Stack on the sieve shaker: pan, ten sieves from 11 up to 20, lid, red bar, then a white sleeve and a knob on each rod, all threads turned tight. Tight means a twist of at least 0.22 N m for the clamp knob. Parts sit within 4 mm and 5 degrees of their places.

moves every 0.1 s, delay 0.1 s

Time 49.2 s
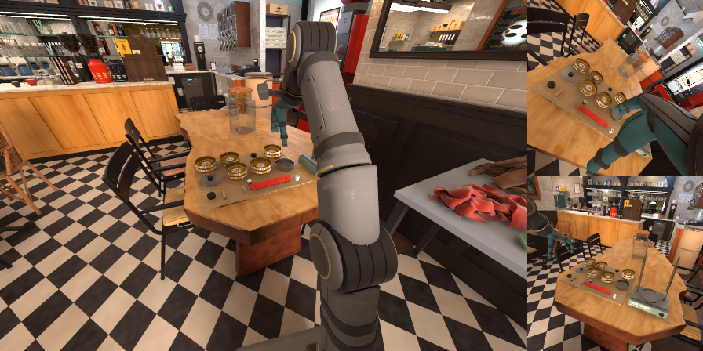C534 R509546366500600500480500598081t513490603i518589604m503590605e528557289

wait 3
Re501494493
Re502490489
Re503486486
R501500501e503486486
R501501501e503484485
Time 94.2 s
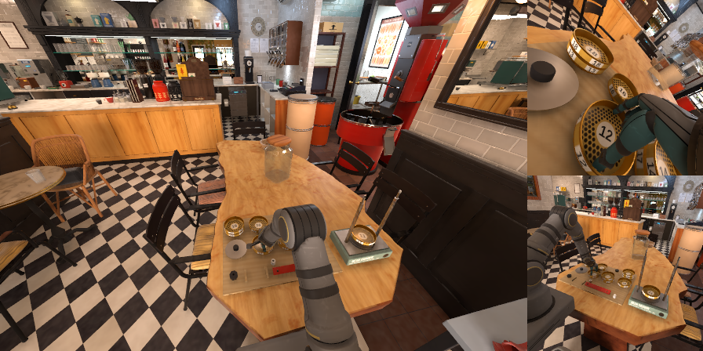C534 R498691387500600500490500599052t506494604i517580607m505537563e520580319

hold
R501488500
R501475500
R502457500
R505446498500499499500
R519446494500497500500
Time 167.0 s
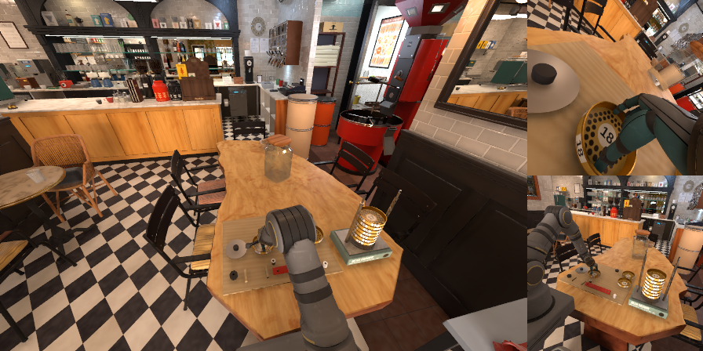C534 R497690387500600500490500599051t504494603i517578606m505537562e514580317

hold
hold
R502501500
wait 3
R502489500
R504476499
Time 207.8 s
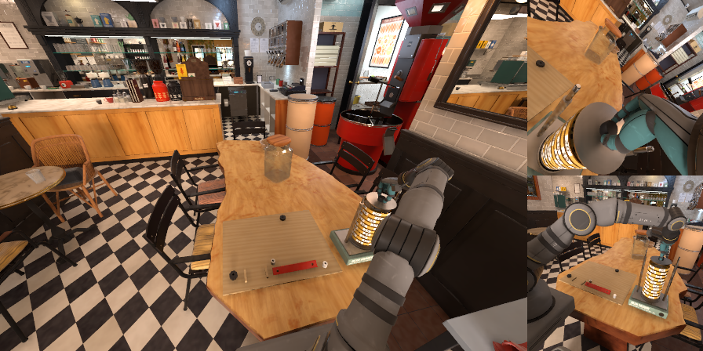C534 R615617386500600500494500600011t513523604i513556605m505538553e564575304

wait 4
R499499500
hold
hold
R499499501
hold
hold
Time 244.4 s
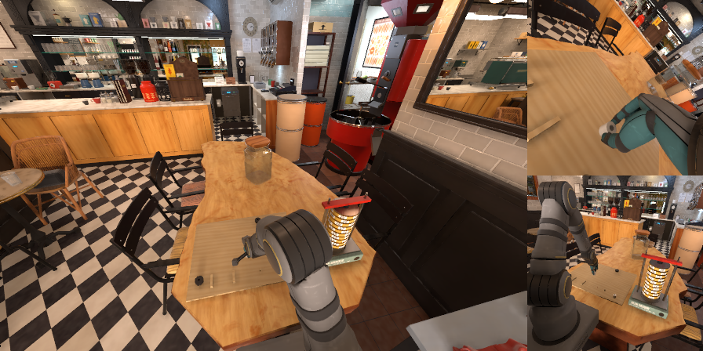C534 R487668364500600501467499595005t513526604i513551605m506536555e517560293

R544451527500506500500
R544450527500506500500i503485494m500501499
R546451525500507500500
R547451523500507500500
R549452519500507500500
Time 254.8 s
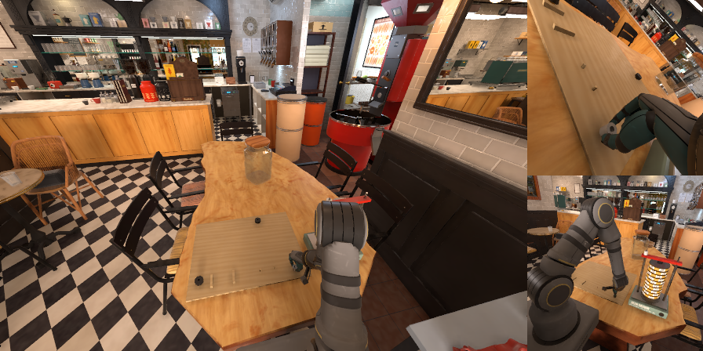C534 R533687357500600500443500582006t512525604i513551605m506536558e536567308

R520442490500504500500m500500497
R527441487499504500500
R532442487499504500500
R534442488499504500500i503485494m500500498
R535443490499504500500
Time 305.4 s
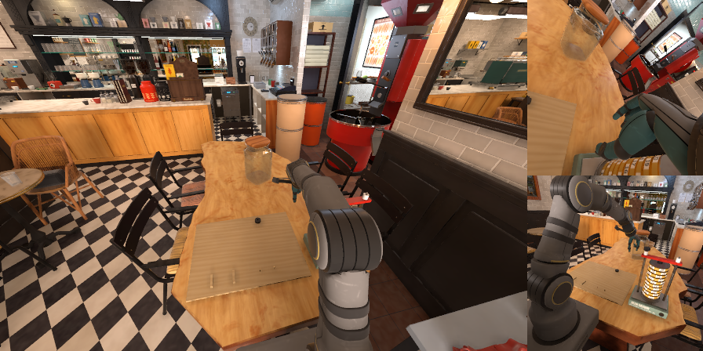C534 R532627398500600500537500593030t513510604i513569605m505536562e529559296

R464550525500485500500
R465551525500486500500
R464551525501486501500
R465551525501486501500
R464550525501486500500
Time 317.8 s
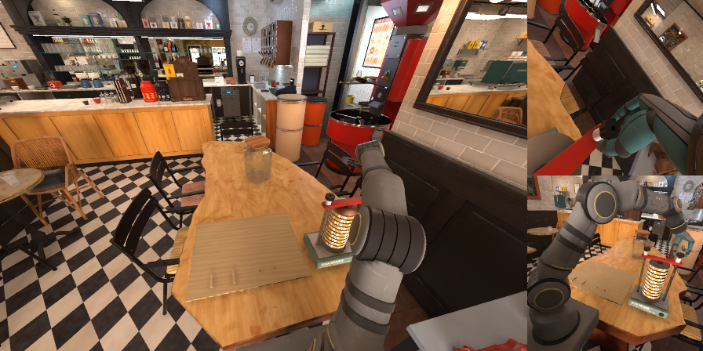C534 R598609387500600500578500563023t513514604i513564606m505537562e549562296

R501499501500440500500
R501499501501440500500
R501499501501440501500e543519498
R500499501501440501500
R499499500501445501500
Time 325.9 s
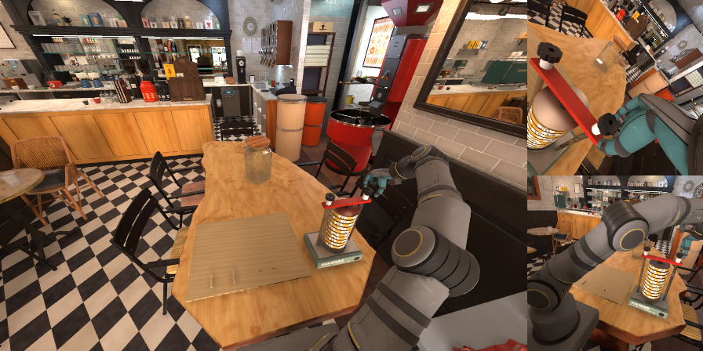C534 R602608386500600501468499595023t513515604i512566606m505537562e571575298

R490500515i500495499
R484500503i501500500
R481500495i501502500
R479499495
R487500489t504502500
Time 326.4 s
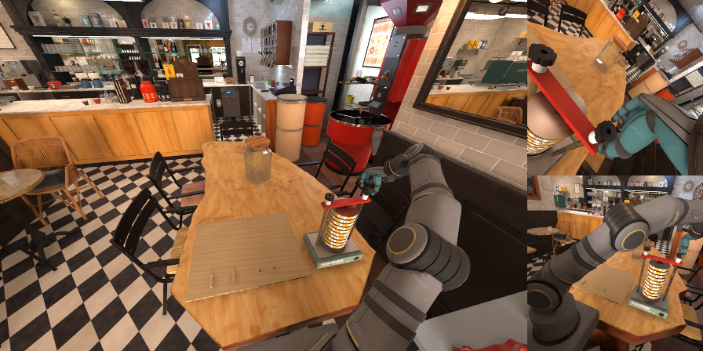C534 R596608388500600501468499595026t510512604i513563605m505537562e569573298

R498500482t504504500
R509500486t503504500
R514499497t500501500
R518500505
R520500506i499499500
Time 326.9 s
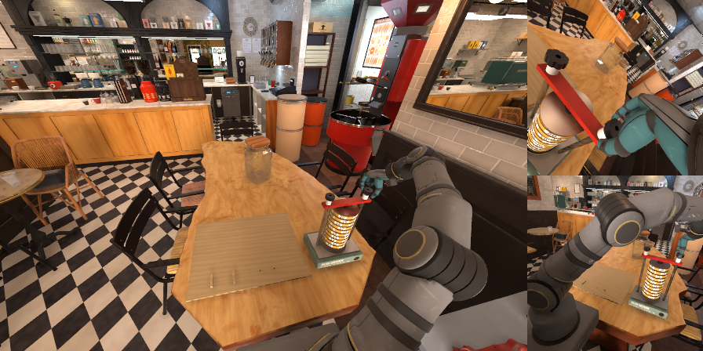C534 R599608385500600501468499595024t513515605i514566606m505537562e570572295

R513500512
R502500519i499496499
R490500515
R484500503i500499500
R481500495
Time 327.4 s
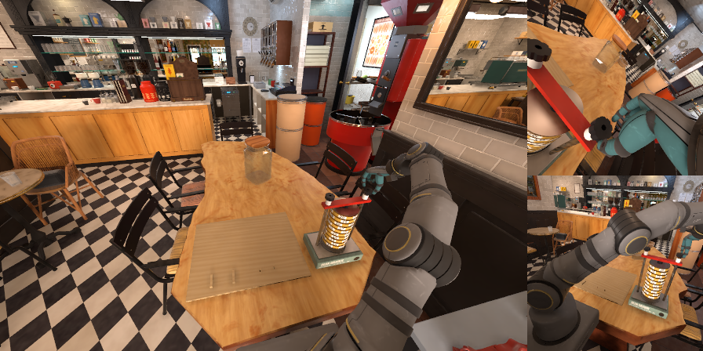C534 R600608390500600500468500595024t512513605i513563605m505537562e570578301

R480499494
R487500489
R498500482t504504500e499487479
R509500486
R514499498t501501500
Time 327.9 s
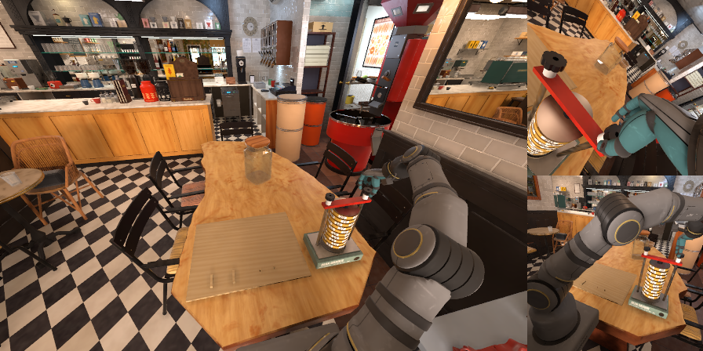C534 R596608384500600501468499595023t513515605i513564605m505537562e568570293

R518500505
R520500506t499499500
R513500511
R501500519
R490500515i500496499
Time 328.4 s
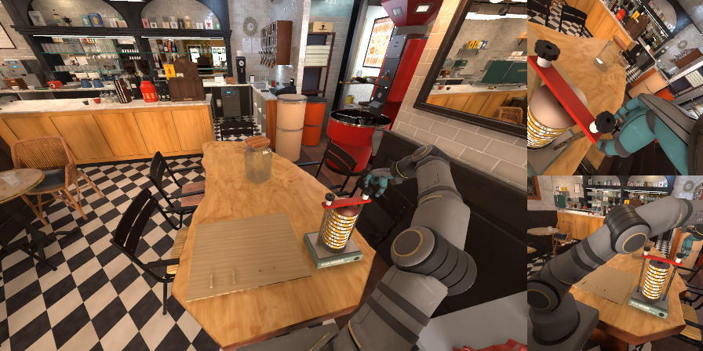C534 R602608388499600501468499595023t513514605i513564605m505537562e571577300

R485500504i500499500
R481500496
R480499495i500501500
R486499488t504503500
R498499481
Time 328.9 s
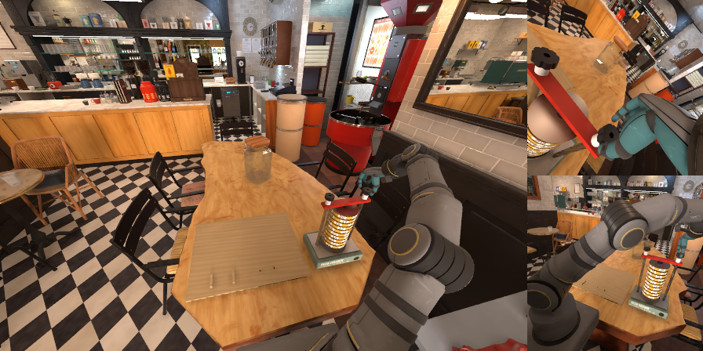C534 R595608388500600501468499595026t511511605i513564605m505537562e568572296

R509500486t504505500
R515500498t501501500
R518501506t499500500
R520501506
R513500511i499498500
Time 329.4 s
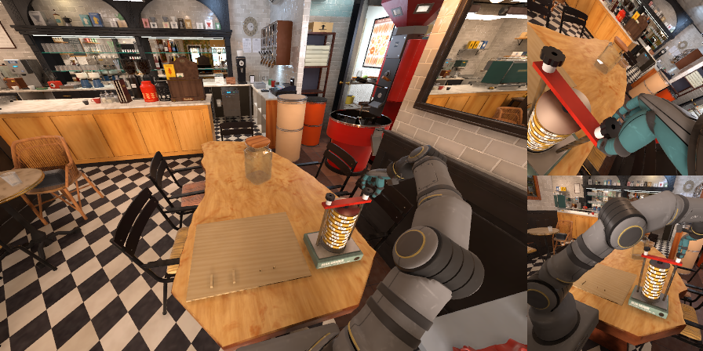C534 R600608385499600501467499595024t513515605i513566605m505537562e570573295

R502500518i499497500
R490500515i499497500
R484500504i500499500
R481500496
R480499495
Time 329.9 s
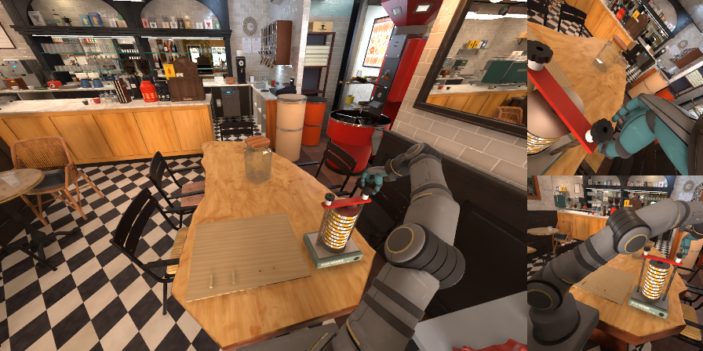C534 R599608389500600500468500595024t510513604i512564605m505537562e570577300

R486499489t504502500
R497499482t505504500
R509500486t504505500
R515500497t501501500
R518501505t499500500
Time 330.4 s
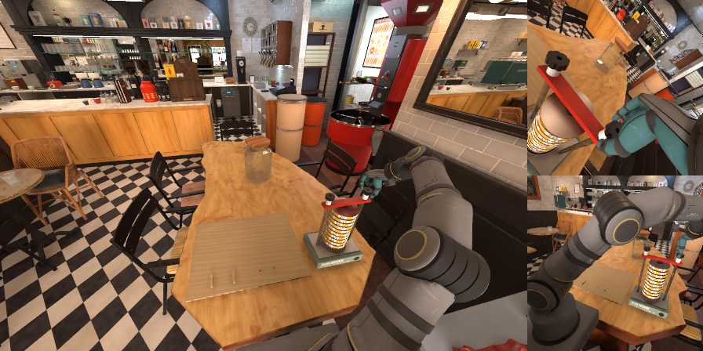C534 R597608384500600501468499595023t514515605i513565605m505537562e569571294

R520501505
R513500511
R502500519
R491500515i500496500
R484500504i500499500
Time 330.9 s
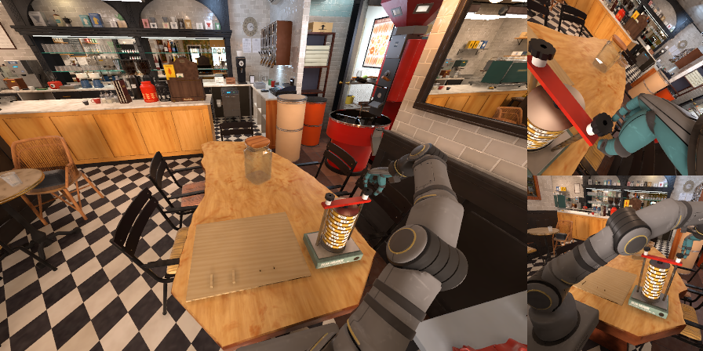C534 R601608389499600500468499595023t513515604i513564605m505537562e571577300

R481499495
R479499495i500501500
R487499489t504502500
R498500482t505504500
R509500486
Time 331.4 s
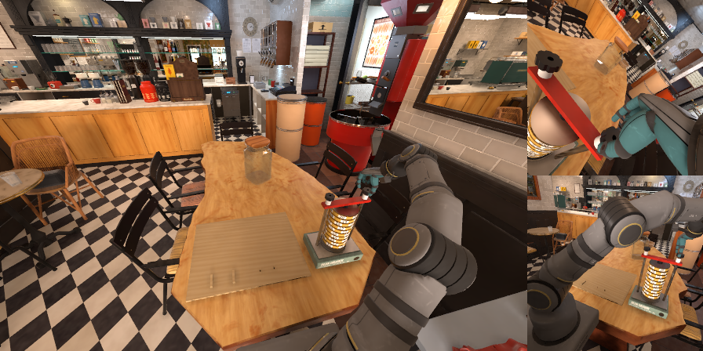C534 R595608386500600501468499595024t513514605i513564605m505537562e568571294

R515500497t501501500
R518500505t499500500
R520500506
R512500512i499497500
R501500519
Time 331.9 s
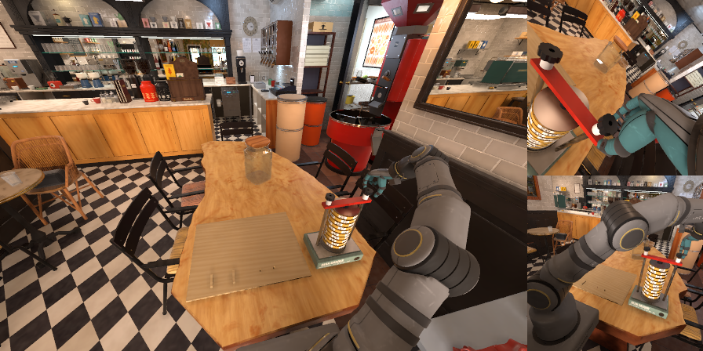C534 R602608386500600501468499595024t513515604i513566606m505537562e571575298

R490500515i500496500
R485500503i500499500
R482499495
R480499495i500501500
R486500489
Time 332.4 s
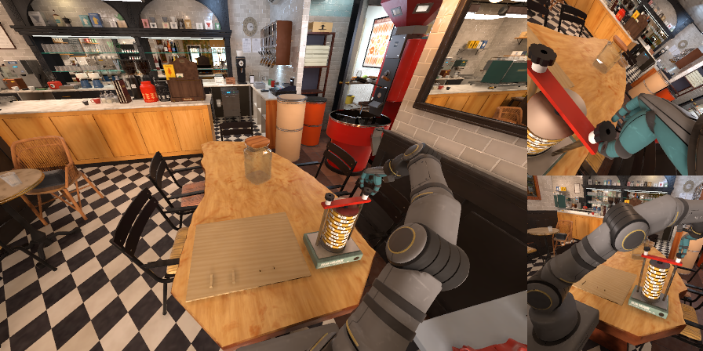C534 R596608388500600501468499595026t510512604i512563606m505537562e568573298

R497500482t504504500e498486479
R509500486e504496488
R515499497t501501500e509509503
R518500505
R520500506t499500500
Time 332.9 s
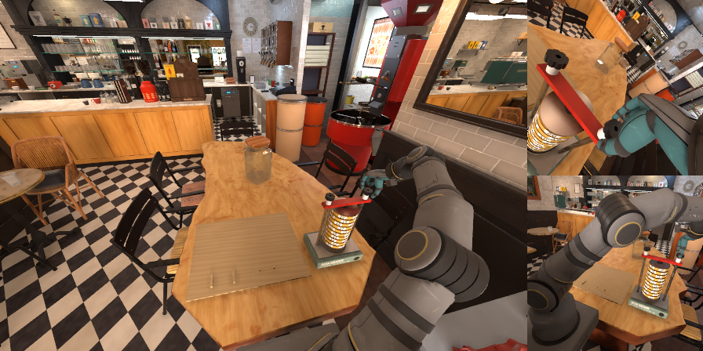C534 R599608385500600501468499595024t513515605i513566606m505537562e570573295

R513500512i499497500
R502500519i500496499
R490500515
R484500503
R481499495i500501500
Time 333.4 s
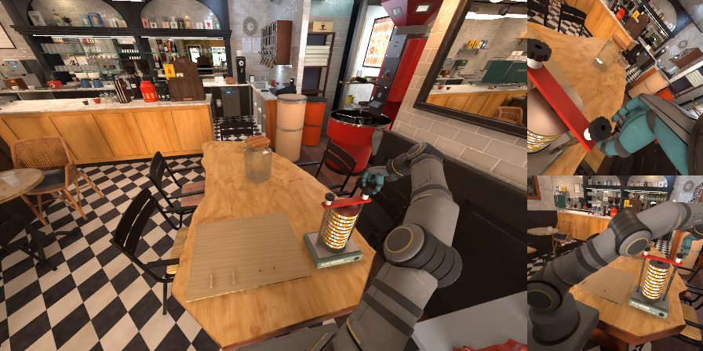C534 R600608389500600500468500595023t512514605i513563605m505537562e571578301

R479499496t503501500
R483500500t504502500
Rt505504500
R496500502t504505500
Rt503506500
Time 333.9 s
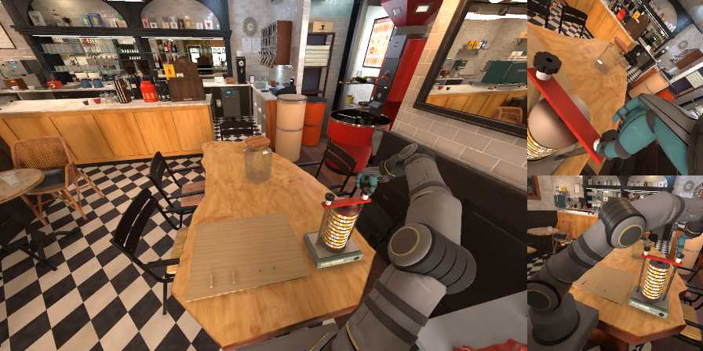C534 R594608388500600500468499595026t513511605i513564605m505537562e568572297

hold
Rt501506499
R501500495t501506499
R505500484t500506499
R510500482t500506499
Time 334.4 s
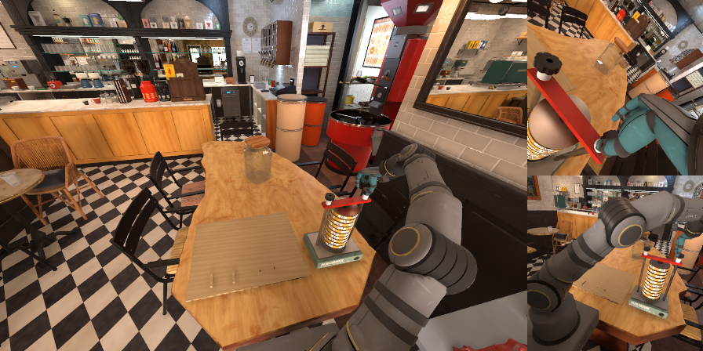C534 R595608387500600501468499595021t515516604i513564605m505537562e568571295

R514499491t499501500
R516500502t499497500
R520501505
R517501508i500497500
R507500517
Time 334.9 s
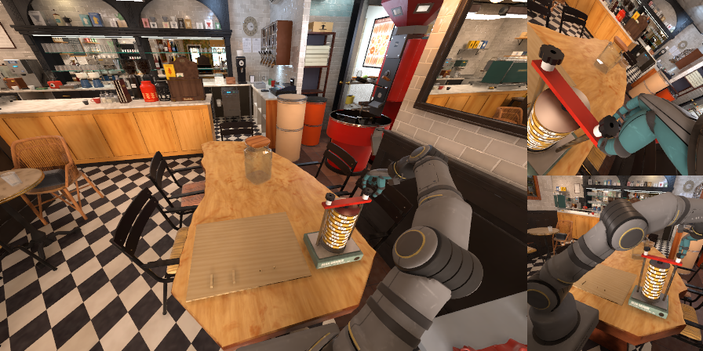C534 R600608385499600501468499595023t514516604i513567605m505537562e570573295

R496500518i499495500
R486499509i500498500
R483500498i500501500
R479499495t500501501i500501500
R482500493t502502501
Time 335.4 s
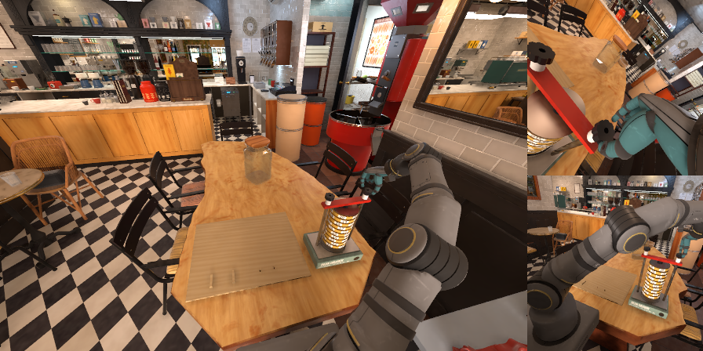C534 R597608388500600500468500595026t510512604i513564605m505537562e569574298

R492499484t503503501
R504500483t503505500
R513500492
R516500503t500501499
R520501505t500499500
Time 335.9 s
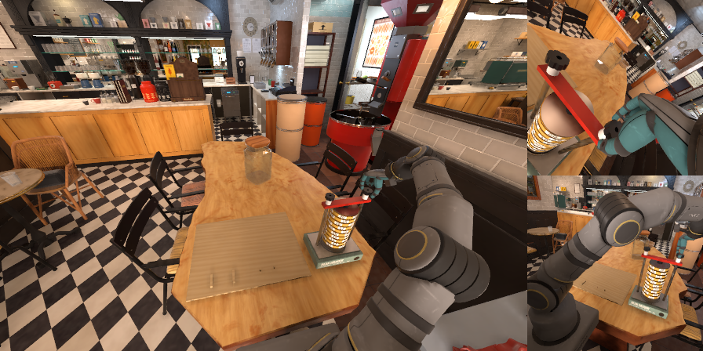C534 R598608385500600501468499595023t513516605i513565605m505537562e569572295

R517500508
R508500516
R496500518i500496500
R487500509i500498500
R483500498
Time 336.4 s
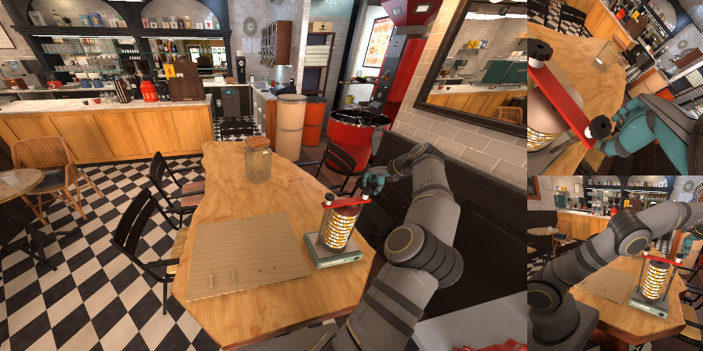C534 R600608390500600500468500595024t512513605i513564605m505537562e571578301

R479499495i500501500
R482499493t503502500
R492499484t503503500
R504500483t503505499
R513500492t501502500
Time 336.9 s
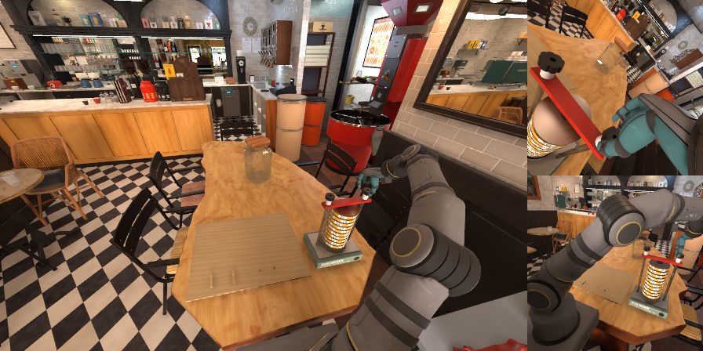C534 R596608385500600501468499595023t513514605i513564605m505537562e568570293

R517500503
R520501505i500499500
R517501508
R507500516i499497500
R495500518i500496500
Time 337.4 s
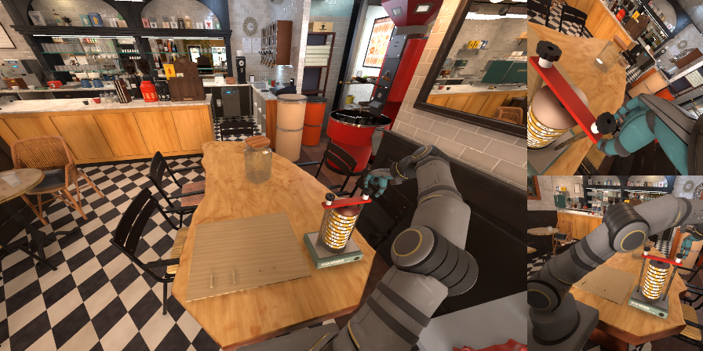C534 R602608387499600501468499595023t513515605i513565605m505537562e571576299

R487500509i500498500
R483499499
R479499496t501501500
R482499493
R492500484t503503500
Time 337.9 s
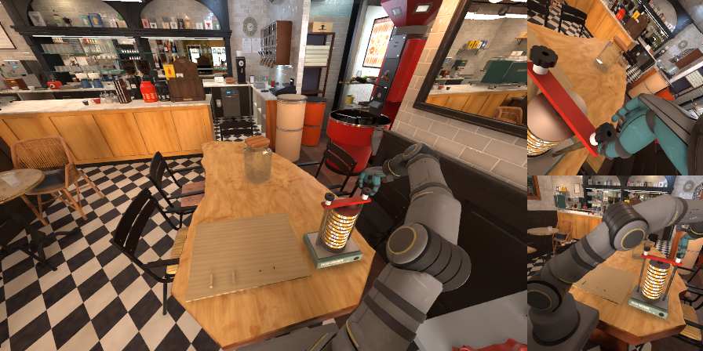C534 R595608388500600501468499595027t510511605i513564605m505537562e568573297

R504500482t504505500
R513500491t501503500
R516499502t500501500
R520500505i500499500
R518500508
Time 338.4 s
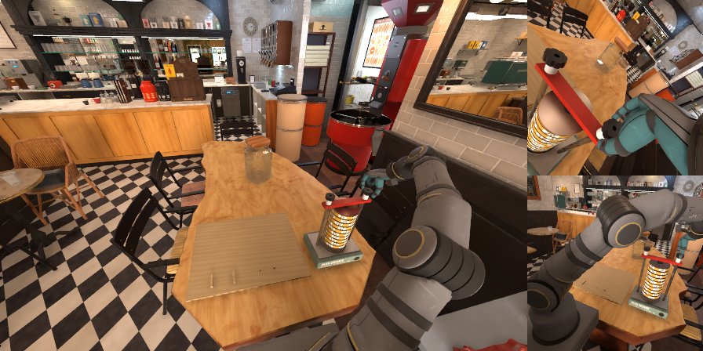C534 R599608385499600501467499595024t513515605i513566606m505537562e570573296

R509500517
R496500518i499495499
R486500509i500498500
R483500498i499500500
R479500496i500501500e494482483
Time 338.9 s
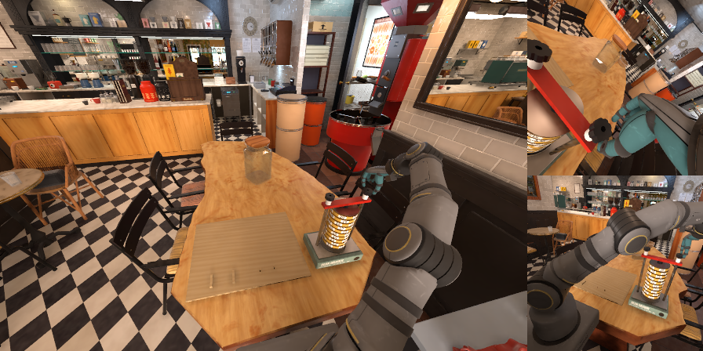C534 R599608389500600500468500595025t511513605i513563605m505537562e570577301

R483500493
R492500484
R503499483t504506499
R512499492t501502499
R517500503
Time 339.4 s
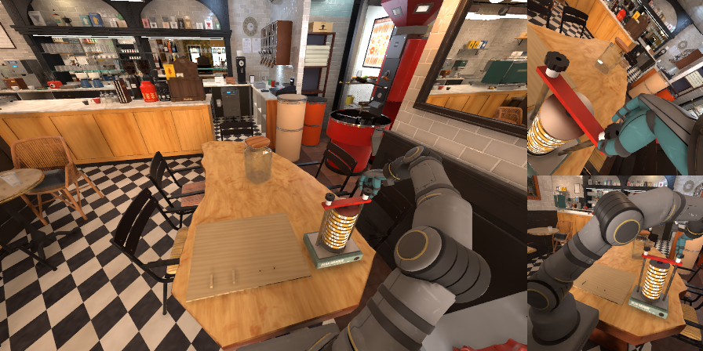C534 R596608384500600501468499595022t513515604i513564605m505537562e568570293

R521501505
R517501508t500499501
R507500516i500496500
R495500518
R487499509i500499500
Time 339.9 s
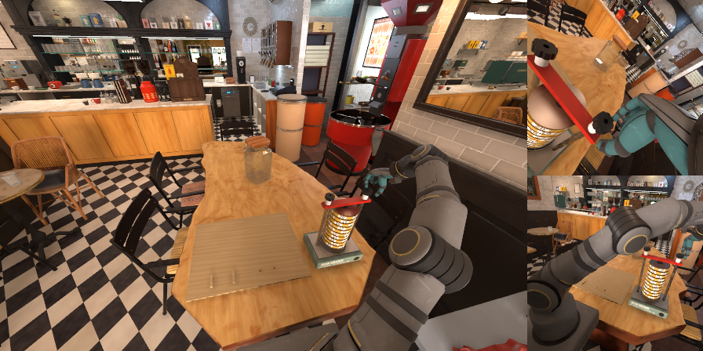C534 R601608389499600500468499595023t513514605i513564605m505537562e571578301

R483499498
R479499496
R481500496t502503499
R489500493
R500500492t503506499
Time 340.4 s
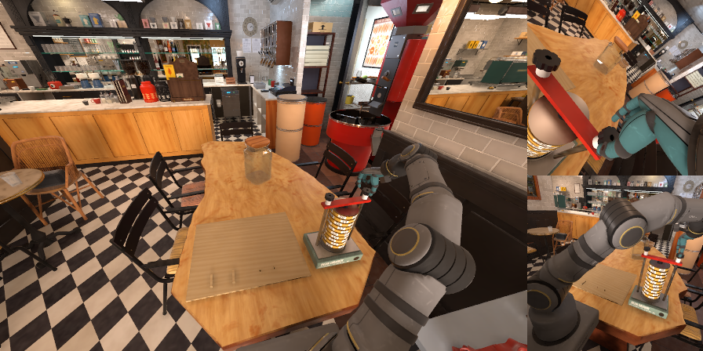C534 R594608388500600501468499595024t512513604i513564605m505537562e568572296

R512499495
R514500501t500500501
hold
Rt500499500
hold
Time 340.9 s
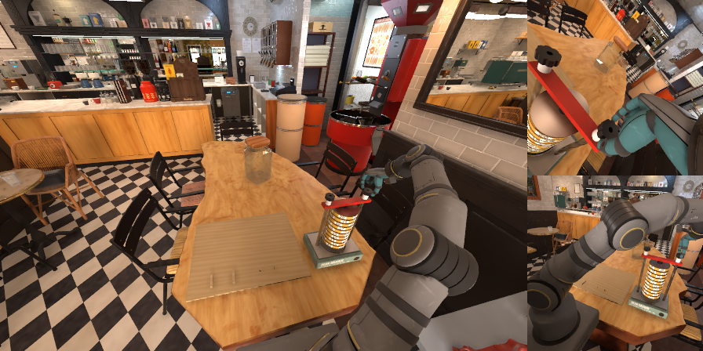C534 R598608387500600501468499595023t513515605i513564605m505537562e570574297

R500500500
hold
Rt500505500i500495500
hold
Ri500495500
Rt500501500i500499500
Rt500511498i501487497m500500499
Rt502524493i504475492m500500497
Rt503533487i505467485
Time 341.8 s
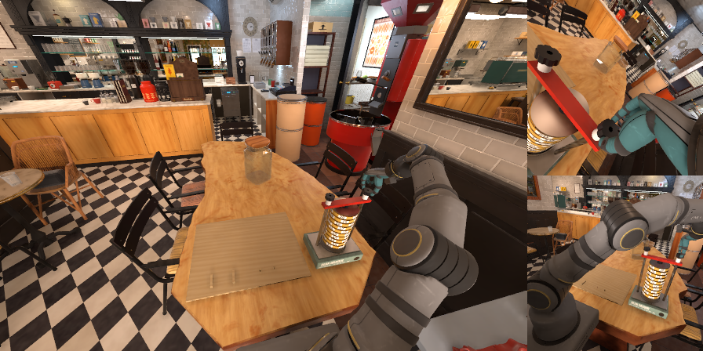C534 R598608387500600501468499595016t513519604i513559605m505537561e570574297

Rm500500497
R499499500500505500500t504533486i503467484m500500497
R499499500500514500500i504468485
R500499500500522500500m500500497
R500499500500527500500
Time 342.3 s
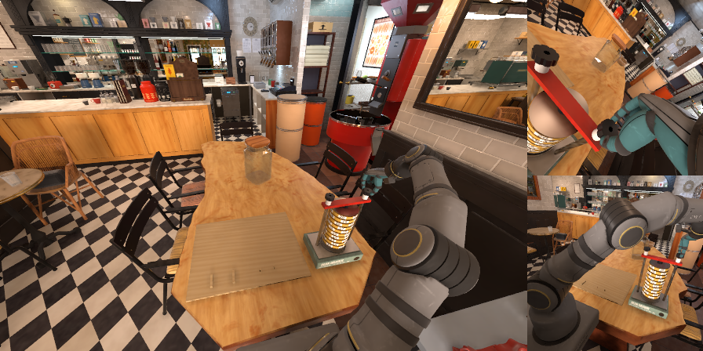C534 R598608387500600500476499597014t512520604i514558605m505537557e567570294

R500499501500528500500
R500499501500528500500t506533486m500500498
R500499500500528499500
R501499500500528499500
R501499500500529499500t508533485m500501499
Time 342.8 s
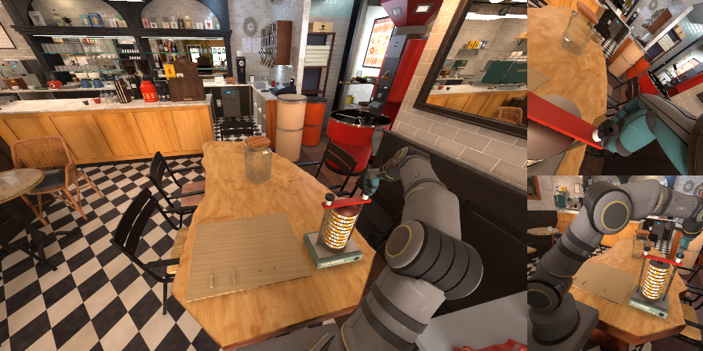C534 R598608387500600500517500599014t510520604i513558605m505537554e559563292

R501499500500529500500
R501499500500525500500
R501499500500519500500
R501499500500514500500t511533486
R501499499500511500500
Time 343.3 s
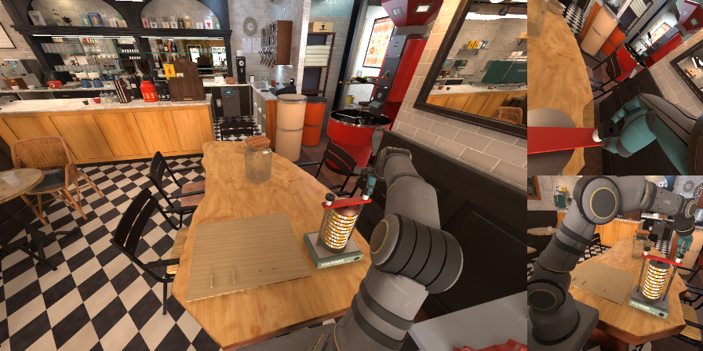C534 R598608387500600500550500587015t508520604i514558605m505538553e553561292

R501499499500510500500
R501499499500510500500
R501499499500510500500t513534485
R501499499500510500500
R501499499499510500500
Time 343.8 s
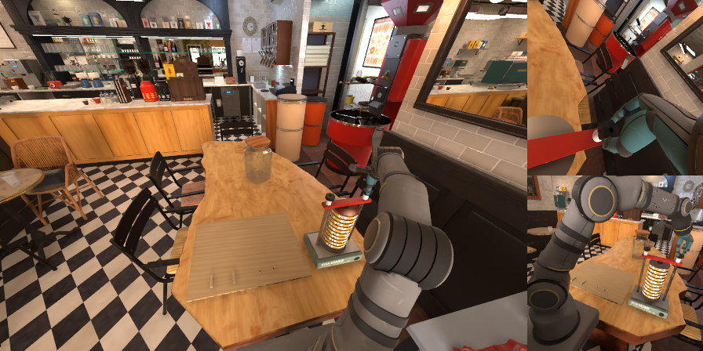C534 R598608387500600501562499579015t508520604i514558605m505538553e551561293

R501499500499510500500
R500500500500499500500
hold
Rt514534485
R500499500500500500500
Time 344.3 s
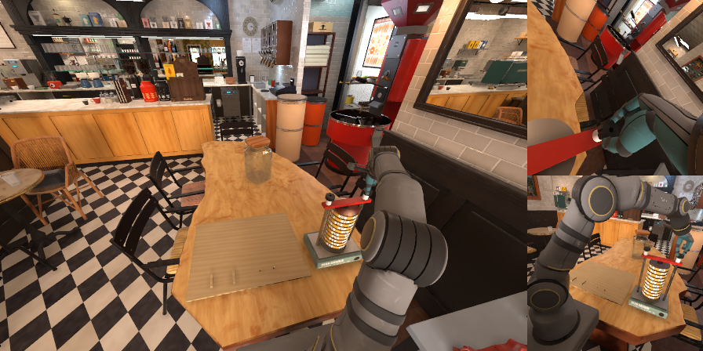C534 R598608387500600501564499577015t509520604i514558605m505538553e550561294

hold
Rt512530488i503472488
Rt506513497i501488497
Rt500499500i499500500
Ri499501500
R500500500t500498500i499501500
Rt501498500i500502500
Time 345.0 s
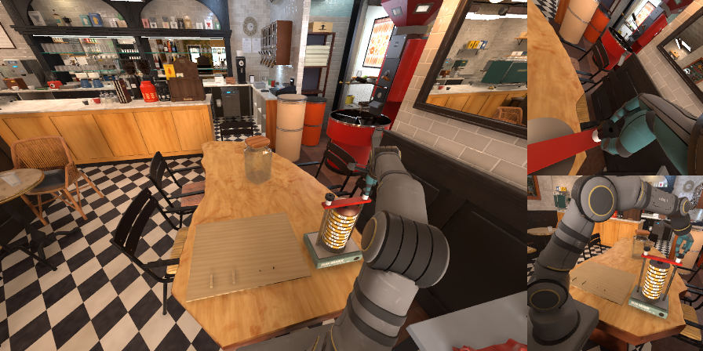C534 R598608387500600501564499577019t509517604i514560606m505538553e550561294

Rt502496500i500504500
Rt502490500i499511500m500499504
Rt502489500i499513499m500500505
Rt502492500i499508499m500500505
Rm500500505
Rt501499500m500499504
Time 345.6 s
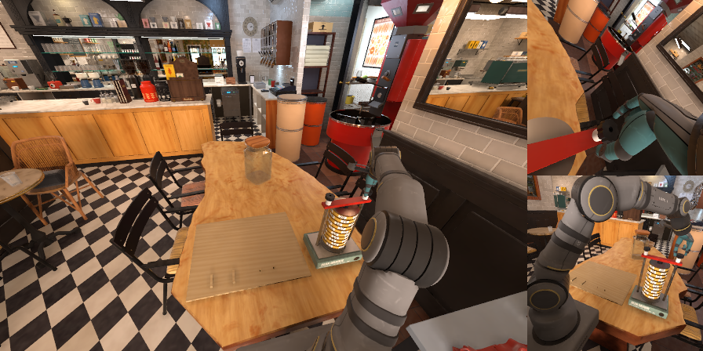C534 R598608387500600501564499577035t511507604i513572605m505537558e550561294

R500499500m500499503
R500490500m500500502
R500478499
R503471484500505500500
R507472465500511500500
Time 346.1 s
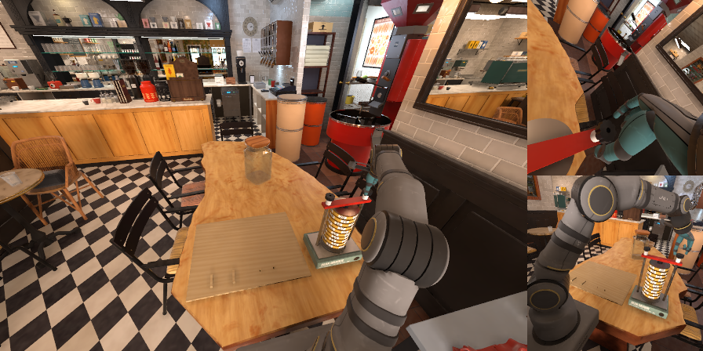C534 R598604387500600501564499577036t512506604i513572605m505537562e550561293

R510480446500517500500
R511488438500519501500
R510495444499517501500
R509498455499513501500
R505499473499507500500
